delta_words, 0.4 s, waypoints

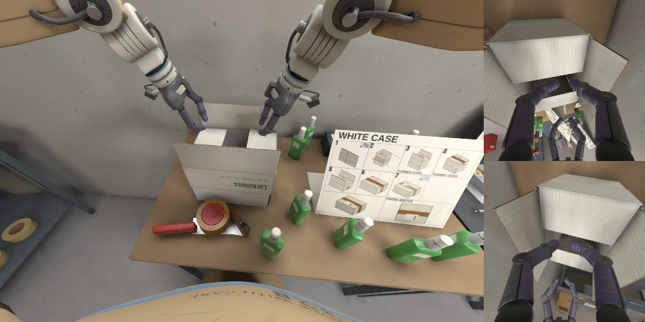R 59 279 385, -30 91 27, -9 26 -96, 16, tips 0 -16 146, 0 16 147. L -115 280 405, 35 91 21, 10 -26 96, 15, tips 0 17 146, 0 -15 146. Base. Head 4 48. Camera 564, 0 75 66, 100 0 0

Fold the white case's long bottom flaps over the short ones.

R left 21 up 41 away 64 tipaway 12 ccw 20 tipright 6 close 1i500500500 L right 39 up 49 near 72 tipaway 12 cw 23 tipleft 3 open 1t500501500i500500500 B500500500
